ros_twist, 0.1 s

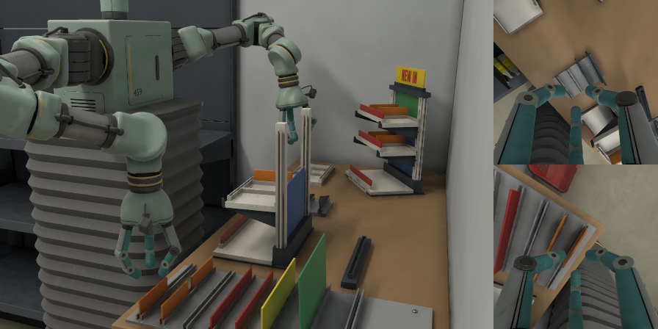R 318 -364 845, 0 0 -100, -100 -1 0, 36, tips 0 -26 147, 22 13 146, -22 13 147. L 405 318 959, 18 0 -98, 98 0 18, 36, tips 0 26 146, 23 -13 146, -22 -13 147. Base. Camera 784 -1091 1260, -34 90 -25, 93 36 0

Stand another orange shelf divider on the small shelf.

right_twist: {linear: {x: 0.000, y: 0.003, z: -0.021}, angular: {x: 0.00, y: 0.00, z: 0.00}}
right_gripper: {position: 0.034}
right_thumb: {thumb_x: 0.000, thumb_y: 0.033, thumb_z: 0.003}
right_index: {index_x: -0.014, index_y: -0.010, index_z: 0.001}
right_middle: {middle_x: 0.017, middle_y: -0.011, middle_z: 0.003}
left_twist: {linear: {x: 0.000, y: 0.000, z: 0.000}, angular: {x: 0.00, y: 0.00, z: 0.00}}
left_gripper: {position: 0.036}
left_thumb: {thumb_x: 0.000, thumb_y: 0.000, thumb_z: 0.000}
left_index: {index_x: 0.000, index_y: 0.000, index_z: 0.000}
left_middle: {middle_x: 0.000, middle_y: 0.000, middle_z: 0.000}
cmd_vel: {linear: {x: 0.000, y: 0.000}, angular: {z: 0.00}}
